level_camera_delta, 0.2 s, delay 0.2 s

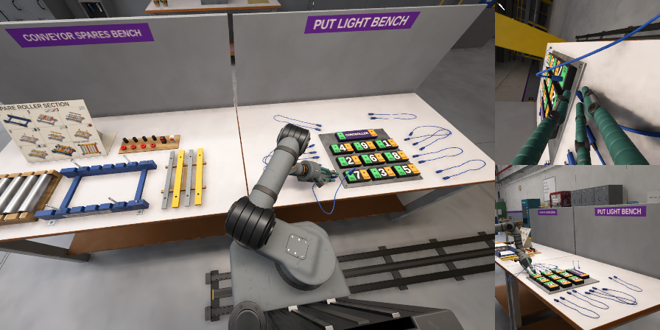R 440 772 473, 89 43 12, -10 46 -88, 29. Base. Head -8 55. Camera 787, 0 82 57, 100 0 0

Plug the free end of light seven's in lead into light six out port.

R502504501500499501489 B500500500 E499500
